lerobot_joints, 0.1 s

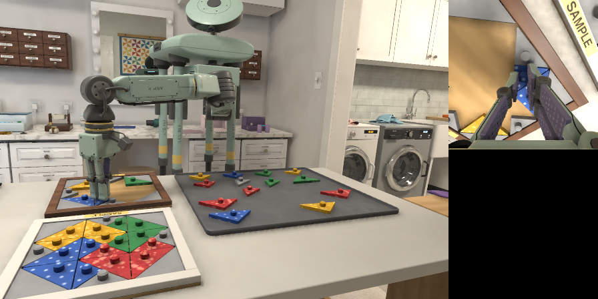R joints 22 104 102 64 73 86 -128, 614 -515 39, 0 0 -100, 70 -71 0, 12. Torso joints 606. Base. Camera 1373 -589 293, -86 47 -19, 47 88 4
{"j1.pos": 21.7, "j2.pos": 103.6, "j3.pos": 101.9, "j4.pos": 64.1, "j5.pos": 72.7, "j6.pos": 85.7, "j7.pos": -128.2, "grip.pos": 10, "t1.pos": 606.1, "forward.pos": 0.0, "left.pos": 0.0, "turn_left.pos": 0.0}

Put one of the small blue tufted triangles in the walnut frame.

{"j1.pos": 21.8, "j2.pos": 103.4, "j3.pos": 102.0, "j4.pos": 63.7, "j5.pos": 72.9, "j6.pos": 85.5, "j7.pos": -128.0, "grip.pos": 0, "t1.pos": 606.1, "forward.pos": 0.1, "left.pos": 0.0, "turn_left.pos": 0.0}
